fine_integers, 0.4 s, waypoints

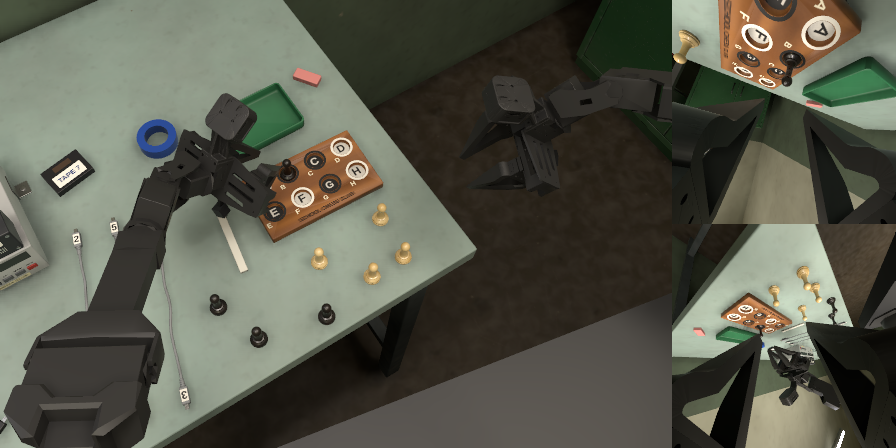R 396 -50 160, 17 65 -74, -97 24 -1, 43. L 539 190 98, 36 -69 -63, 88 48 -2, 38. Camera 35 278 939, 40 -16 -90, -36 -93 0
39609,-5002,16028,-15376,19636,5863,4305,53877,19034,9805,11727,20042,-5862,3824

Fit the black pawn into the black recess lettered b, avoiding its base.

39618,-4980,16019,-15372,19628,5864,4305,51422,24350,14750,12727,21949,-4330,4224
